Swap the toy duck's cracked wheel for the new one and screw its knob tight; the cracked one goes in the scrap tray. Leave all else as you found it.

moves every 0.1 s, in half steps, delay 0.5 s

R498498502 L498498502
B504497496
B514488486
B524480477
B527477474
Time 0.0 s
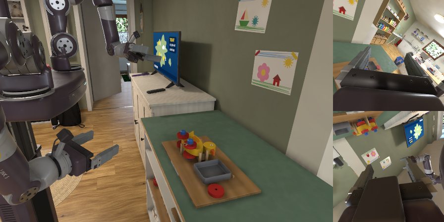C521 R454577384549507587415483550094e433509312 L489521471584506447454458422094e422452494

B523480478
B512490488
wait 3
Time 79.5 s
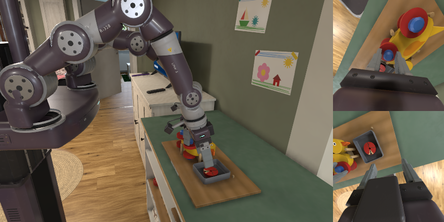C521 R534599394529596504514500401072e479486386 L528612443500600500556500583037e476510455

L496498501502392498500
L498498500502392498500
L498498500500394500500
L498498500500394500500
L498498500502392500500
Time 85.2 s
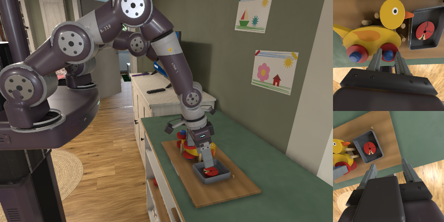C521 R534599394529596504514500401072e479486386 L528612443500600500504500400037e475510455

L496498501502394498500
L498498500500394498500
L498498500500394500500
L498500500500394500500
L498500500502394500500
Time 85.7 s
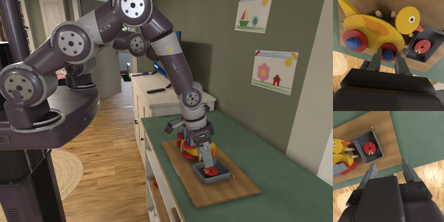C521 R534599394529596504514500401072e479486386 L528612443500600500570500428037e476510455

L498498500502396500500
L498496500500396500500
L498496500500402500500
L498498500500440500500
L498500500500480500500
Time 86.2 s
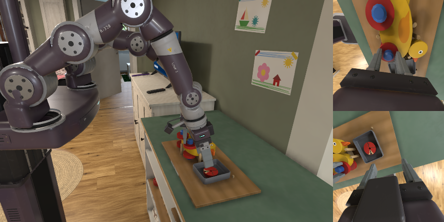C521 R534599394529596504514500401072e479486386 L528612443500600500598500522037e476510455

L498498500
L498498500500502500463
hold
hold
hold
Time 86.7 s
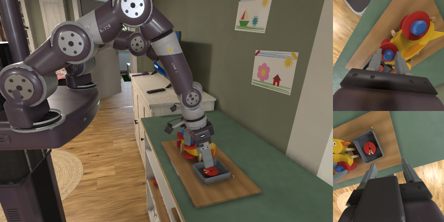C521 R534599394529596504514500401072e479486386 L528612443500600500563500578037e476510455

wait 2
L498498500500544500500
L498498500500590500500
Re502502498 L498498500498608500500e496506501
L498498500498608500500
L496498501498608500500
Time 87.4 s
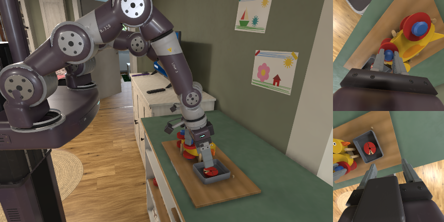C521 R534599394529596504514500401072e479486386 L528612443500600500567500575025e476510455

L496498501498608500500
L498498500498606500500
L498498500500606500500
L498500500500598500500
L498498500498586500500
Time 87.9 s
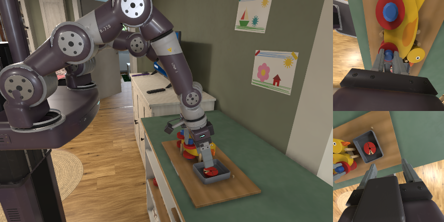C521 R534598394529596504514500401072e479486386 L528612443500600500600500493025e475511455

L498498500498558500500
L498498500500530498500
L498498500500514500500
hold
hold
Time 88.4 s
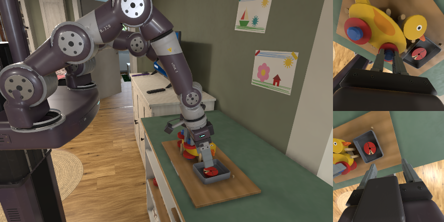C521 R534598394529596504514500401072e479486386 L528612443500600500550500413026e476511455

L498498498500502500531
hold
L498498500
hold
L498496500
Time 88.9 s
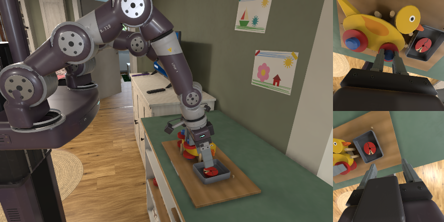C521 R534599394529596504514500401072e479486386 L528612444500600500542500409030e476510455

L498478500
L497454503500498498537
L492432518499496494500
L488422538500492490500
L482432564498486484500
L475450586497480480500
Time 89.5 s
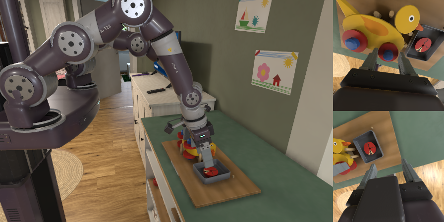C521 R534599394529596504514500401072e479486386 L528612443499600500541500409057e475509455

L474460594497478478500
L475464590499478478500
L479470570500482482500
Re502502500 L484480549501488487500e468486522
L491490525
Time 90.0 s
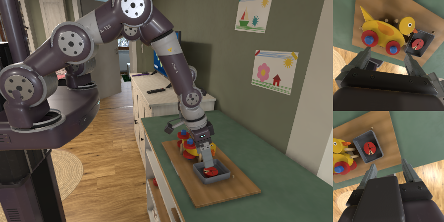C521 R534599394528596504514500401072e479486386 L526594454510599499548494413094e465491463

hold
hold
L498498500
hold
hold
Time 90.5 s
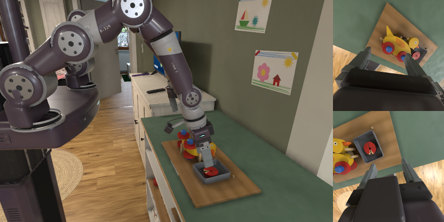C521 R534598394529596504514500401072e479486386 L521587473527596500559483421094e455483471

L498498500
hold
hold
hold
hold
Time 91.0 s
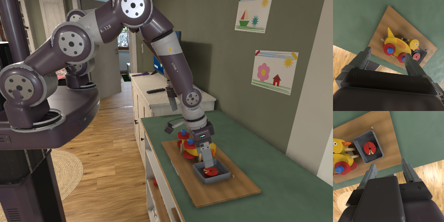C521 R534598394529596504514500401072e479486386 L521587473527596501560484421094e455483471

hold
hold
hold
hold
hold
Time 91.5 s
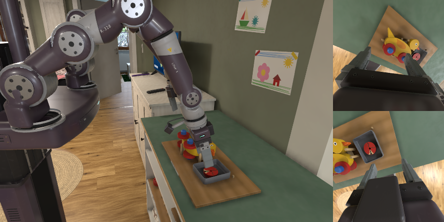C521 R534599394529596504514500401072e479486386 L521587473527596501560484421094e455483472

hold
hold
hold
hold
hold
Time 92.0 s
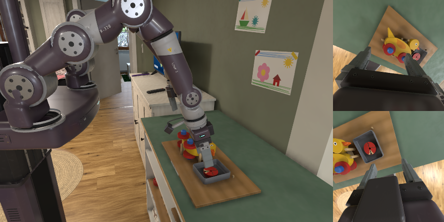C521 R534598394529596504514500401072e479486386 L521587473527596501560484421094e455483472

done
